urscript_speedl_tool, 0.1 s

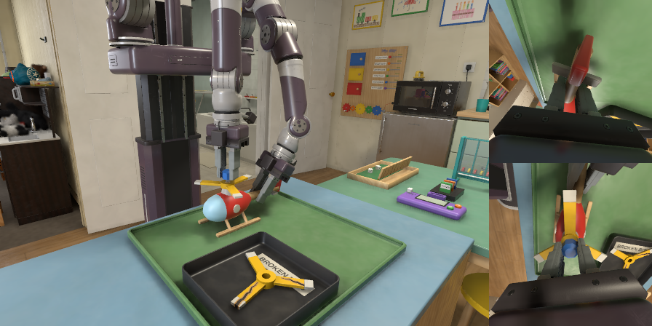R -40 233 684, 0 100 -1, 87 -1 -50, 27. L 40 322 752, -50 85 -19, 63 20 -75, 22. Base. Camera 380, 0 29 96, 100 -1 0

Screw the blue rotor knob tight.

speedl(in_tool([0.006, -0.012, 0.001, -0.02, 0.00, 2.23]), a=5) # right
rq_move(254) # right
speedl(in_tool([0.000, 0.000, 0.000, 0.00, 0.00, 0.00]), a=5) # left
rq_move(255) # left
set_base([0.000, 0.000, 0.00])
